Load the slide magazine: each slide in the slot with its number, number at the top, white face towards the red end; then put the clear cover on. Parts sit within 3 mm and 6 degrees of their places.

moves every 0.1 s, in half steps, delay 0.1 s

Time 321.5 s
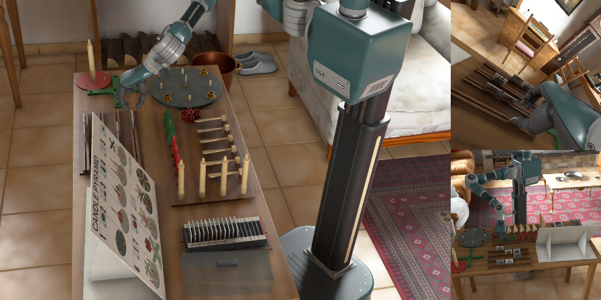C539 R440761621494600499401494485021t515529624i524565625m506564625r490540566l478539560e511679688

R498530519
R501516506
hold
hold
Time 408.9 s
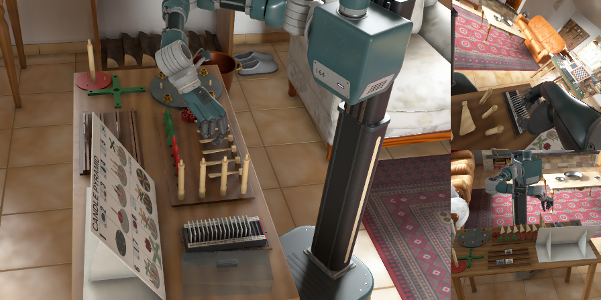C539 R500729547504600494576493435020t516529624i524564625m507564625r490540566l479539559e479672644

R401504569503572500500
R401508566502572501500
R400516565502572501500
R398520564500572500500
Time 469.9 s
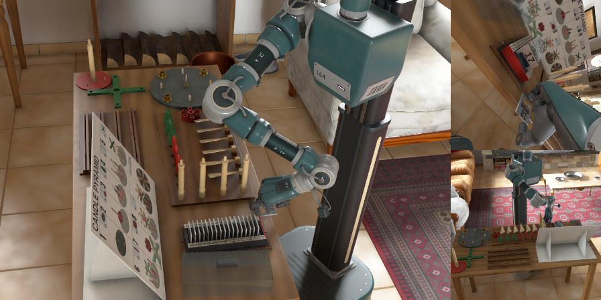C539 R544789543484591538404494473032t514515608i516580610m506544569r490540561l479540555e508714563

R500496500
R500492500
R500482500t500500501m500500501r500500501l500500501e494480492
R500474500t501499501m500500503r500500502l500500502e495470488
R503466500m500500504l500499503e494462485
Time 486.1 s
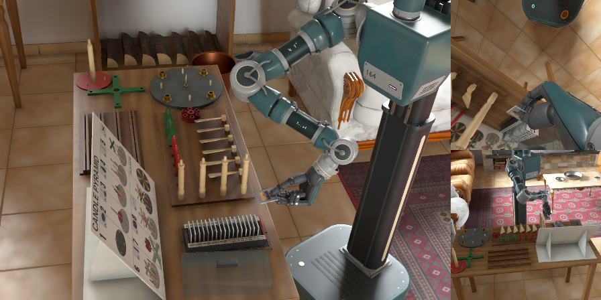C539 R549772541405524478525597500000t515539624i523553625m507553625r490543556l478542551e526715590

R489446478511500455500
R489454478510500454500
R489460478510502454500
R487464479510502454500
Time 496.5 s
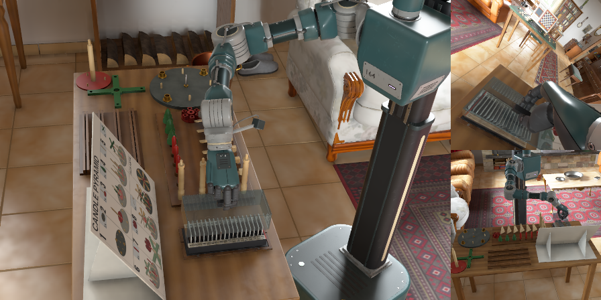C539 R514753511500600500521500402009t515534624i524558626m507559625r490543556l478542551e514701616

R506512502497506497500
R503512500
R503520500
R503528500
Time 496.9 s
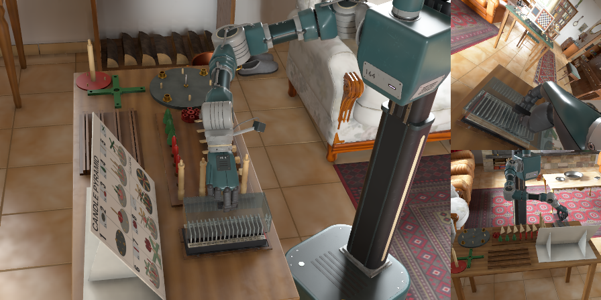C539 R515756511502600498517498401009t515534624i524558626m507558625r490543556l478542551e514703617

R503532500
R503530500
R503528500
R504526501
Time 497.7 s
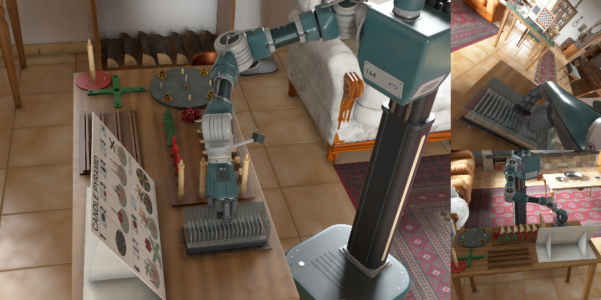C539 R515765511501600497517497401009t515534624i524558626m507559625r490543556l478542551e516708617

R503502500
hold
hold
hold
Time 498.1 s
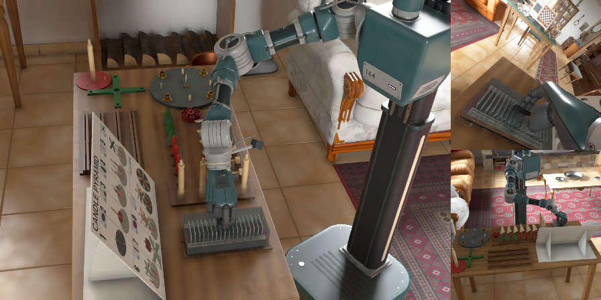C539 R515769511502600498517498401010t515534624i524558626m507559625r490543556l478542551e516709617

Rt501510497i499495498m499495498
R503500500t500503499i500498499m500498499
Rt500499500i500501500m500501500
Rt500499500i500501500
Rt500498500i500502500m500502500
Rt500498500i500502500m500503500
Rt500495500i500507500m500506500r500499501l500499501
Rt500490500i500512500m500511500r500500503l501497503
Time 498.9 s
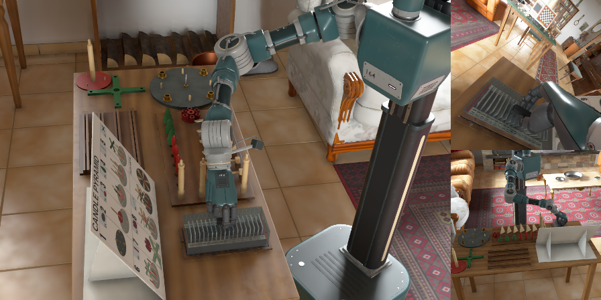C539 R515769511502600498517498401016t514531624i524561626m507562625r490543556l478542551e516709617

Rt501486500i500515500m500514500r500499504l500499504
Rt501481500i500517500m500517500r500497504l500499503
Ri500512500r500498505l500500505
Rt500492500r500499505
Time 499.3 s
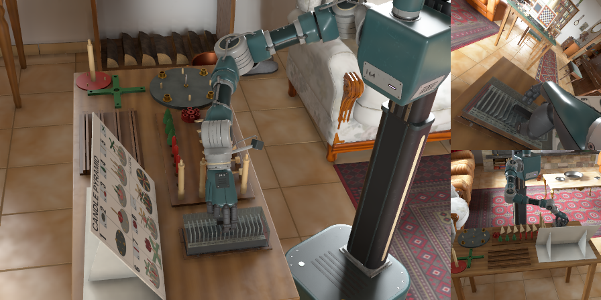C539 R515769511502600498517498401052t515513625i524580626m507580625r490540561l478540555e516710617

Rt500499500l501500504
Rr500500502
Rr500500501
hold
R503498500
R503496500
R503492500
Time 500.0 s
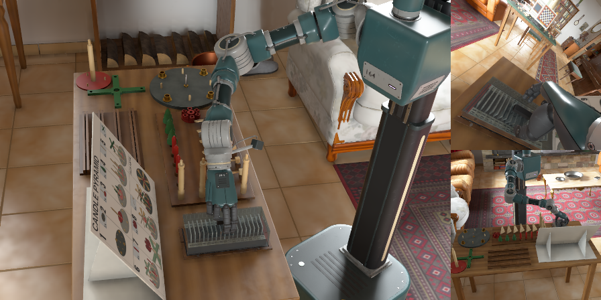C539 R515769511502600498517498401059t515510625i524583626m507584625r490540566l479539559e516710617

R503482500
R503470500
R501452498e490474502
R503434500
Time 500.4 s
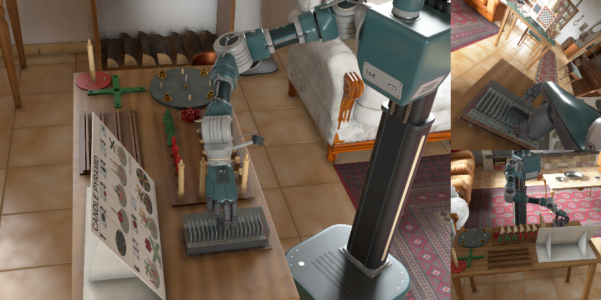C539 R515765511502600498517497401059t515510625i524583626m507584625r490540566l479539559e516708617

R508416506
R515408513
R522408526
R532414537
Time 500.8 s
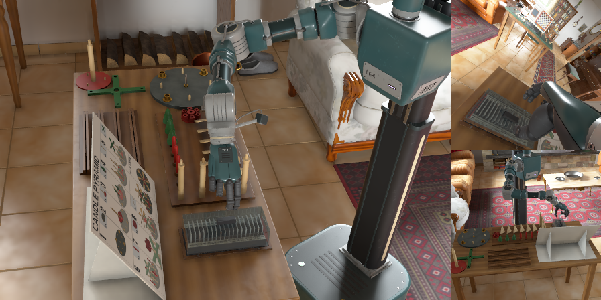C539 R516748513501600498517498401059t515510625i524583626m507584625r490540566l479539559e513701619

R537430546e493466546
R540446549e496472549
R532466540e498480540
R524480525
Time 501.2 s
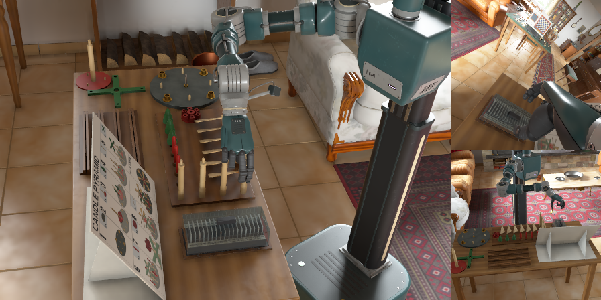C539 R523734523501600498517498401059t515510625i524583626m507584625r490540566l479539559e512694628

R512492510
hold
R503500500498500499500
hold
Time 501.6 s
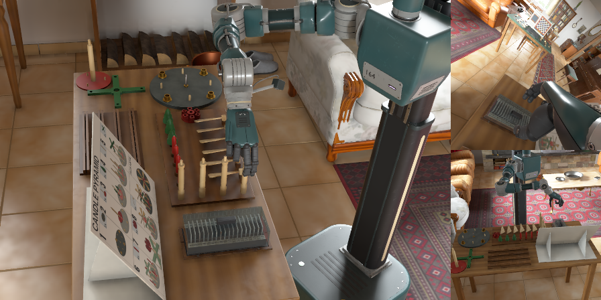C539 R525733525501600498517498401059t515510625i524583626m507584625r490540566l479539559e512692631

hold
hold
hold
hold
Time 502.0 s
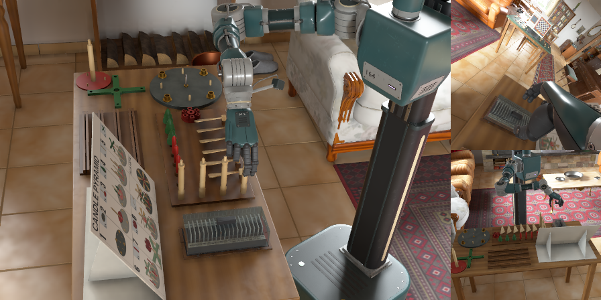C539 R525733525502600497517497401059t515510625i524583626m507584625r490540566l479539559e512692632

hold
hold
hold
hold
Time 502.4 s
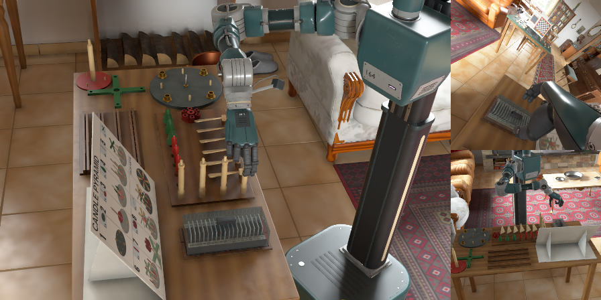C539 R525733525502600497517497401059t515510625i524583626m507584625r490540566l479539559e512692632

done
